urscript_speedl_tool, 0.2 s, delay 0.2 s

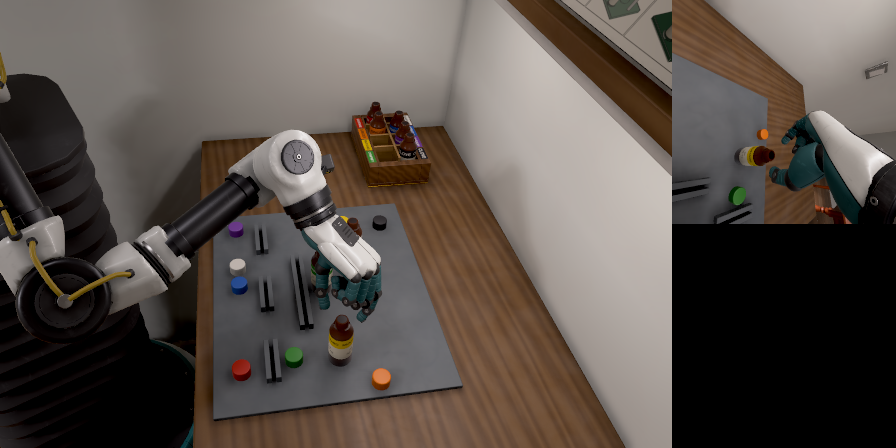R 30 606 496, -12 95 -30, 93 0 -36, 25, tips 15 19 124, 15 74 126, 6 43 74, -10 40 66, -21 39 60. Base. Camera 735, 2 67 74, 100 -3 0

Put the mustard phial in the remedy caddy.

speedl(in_tool([0.020, -0.002, 0.060, 0.00, 0.00, 0.00]), a=5)
rq_move(217)
set_thumb([0.000, 0.009, 0.000])
set_index([0.001, -0.014, 0.000])
set_middle([0.000, 0.000, 0.000])
set_ring([0.000, 0.000, 0.000])
set_little([0.000, 0.000, 0.000])
set_base([0.000, 0.000, 0.00])
